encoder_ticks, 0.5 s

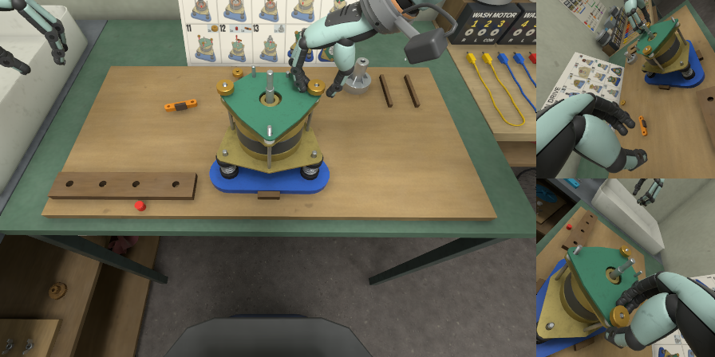R joints 116 69 -84 113 123 -58 17, 498 -71 985, 1 -2 -100, 42 91 -1, 27, tips 13 19 105, 20 59 105, 5 59 105. L joints 110 100 -81 106 147 -73 -8, 502 299 1025, 1 0 -100, -56 83 -1, 29, tips 13 -18 104, 20 -59 105, 5 -60 105. Torso joints 148. Base. Head 0 46. Camera 202 0 1240, 49 0 -87, 0 -100 0
3368,2835,1091,3329,3447,1390,2247,27,13,19,105,20,59,105,5,59,105,3296,3190,1129,3258,3715,1217,1956,29,13,-18,104,20,-59,105,5,-60,105,148,0,0,2048,2048,2569

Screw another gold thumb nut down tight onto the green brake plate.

3237,2672,1262,3044,3898,934,1637,26,13,21,105,20,57,105,5,57,105,3297,3191,1130,3260,3715,1216,1957,29,13,-18,104,20,-60,105,5,-59,105,148,0,0,2048,2048,2569
